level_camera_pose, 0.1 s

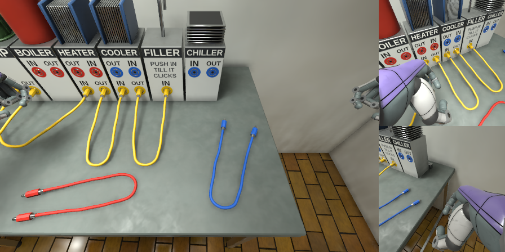R 401 311 276, -42 87 -26, -17 21 96, 16, tips 17 25 106, 17 69 108, 6 43 74, -10 40 66. L -398 310 283, 41 87 -26, -18 -21 -96, 16, tips 17 -25 106, 17 -69 108, 6 -43 74, -10 -40 66. Base. Head 0 52. Camera 502, 0 79 62, 100 0 0
R600578319458587474483521596016t500500500i500500500m500500500r500500500 L401577321541587474482479404016t500500500i500500500m500500500r500500500 B500500500 E500500

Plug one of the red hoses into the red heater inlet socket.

R600578319459587474483521596016 L400578321541587474482479404016 B499518500 E501500
